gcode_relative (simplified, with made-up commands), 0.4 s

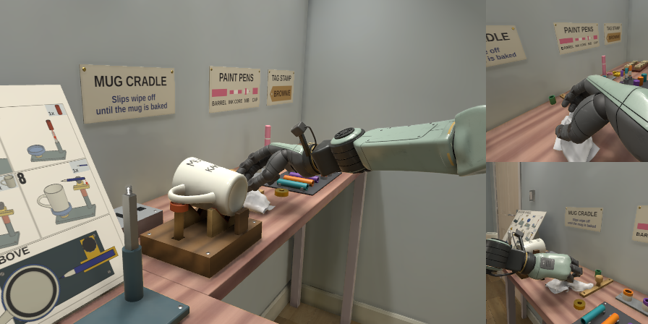R 392 -592 60, 76 -17 -63, -5 -98 21, 42, tips 20 25 149, 31 87 150, 8 86 150, -13 49 80. Base. Camera 513 215 299, -13 -96 -23, -99 13 3

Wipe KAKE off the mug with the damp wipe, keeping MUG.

G91 G1 X-0.1 Y-0.2 Z-6.2 A0.0 B0.0 C0.0 S41.9
